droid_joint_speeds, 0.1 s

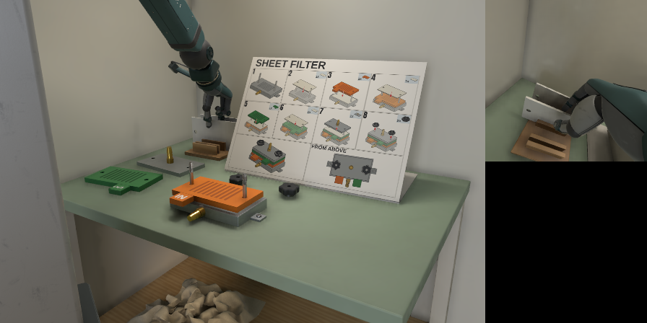R joints 50 98 34 8 24, 558 -558 88, 24 9 -97, 36 -93 0, 12, tips 15 28 124, 15 66 126, 6 43 74. Torso joints 947. Base. Camera -528 -105 361, 85 -42 -32, -45 -89 -2

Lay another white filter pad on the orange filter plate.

[0.00, 0.00, 0.00, 0.00, 0.00, 0.95, 0.001, 0.020, 0.005, 0.006, -0.029, 0.000, 0.000, 0.000, 0.000, 0.000, 0.000, 0.000, 0.00]
